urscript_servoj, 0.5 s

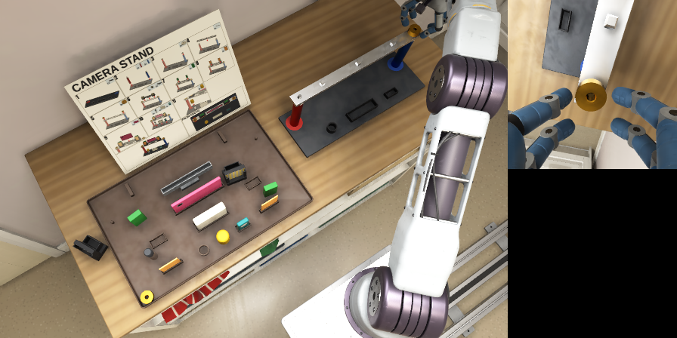R joints 44 54 46 1 80 -60, 810 -517 183, 1 1 -100, 96 28 1, 40, tips 18 -28 147, 18 28 146, -18 27 146, -18 -27 147. Torso joints 420. Camera 418 272 1097, 29 -19 -94, -54 -84 0
servoj([0.7737, 0.9352, 0.8085, 0.0093, 1.3968, -1.0540])
rq_move(175)
set_thumb([0.018, -0.028, 0.147])
set_index([0.018, 0.028, 0.146])
set_middle([-0.018, 0.027, 0.146])
set_ring([-0.018, -0.027, 0.147])
set_torso([0.420])

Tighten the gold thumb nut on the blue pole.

servoj([0.7473, 0.9310, 0.8189, 0.0054, 1.3876, -2.1522])
set_thumb([0.019, -0.028, 0.147])
set_middle([-0.018, 0.027, 0.147])
